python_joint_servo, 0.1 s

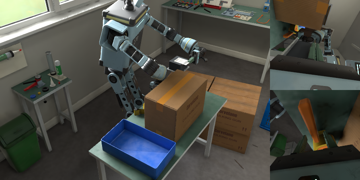R joints 80 25 -124 102 -114 79 18, 286 -208 47, -12 -40 -91, 95 -31 1, 55. L joints 64 17 -59 37 -37 94 -17, 496 74 256, -34 -94 1, 1 0 100, 0. Torso joints 505. Base. Camera 727 -1813 1293, -29 77 -57, 94 33 -3
right.servo_j([1.403, 0.438, -2.170, 1.788, -1.997, 1.372, 0.321])
right.gripper.move(0.055)
left.servo_j([1.113, 0.292, -1.026, 0.639, -0.642, 1.647, -0.300])
left.gripper.move(0.000)
torso.move(0.505)
base.move(0.000, 0.000, 0.000)

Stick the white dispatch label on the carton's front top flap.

right.servo_j([1.492, 0.470, -2.115, 1.916, -1.918, 1.455, 0.357])
left.servo_j([1.180, 0.231, -1.023, 0.522, -0.645, 1.672, -0.304])
left.gripper.move(0.001)
